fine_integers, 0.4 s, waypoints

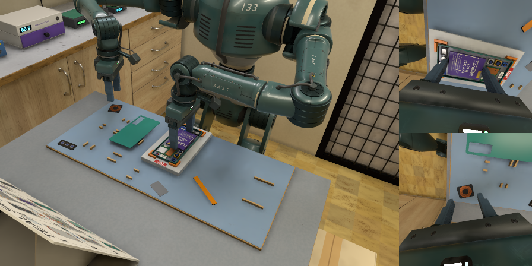R 314 -280 70, -1 1 -100, 93 36 0, 54. L 358 -1 41, 0 0 -100, 100 -1 0, 80. Base. Camera 996 342 616, -72 -33 -61, -46 88 8
31394,-27978,7010,-17655,-25850,-68,5408,35833,-60,4149,22259,22125,-47,8028,0,0,0

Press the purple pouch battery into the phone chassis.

31400,-27975,7012,-17654,-25849,-66,5408,35877,-54,4354,22248,22126,-32,8017,2,1,0
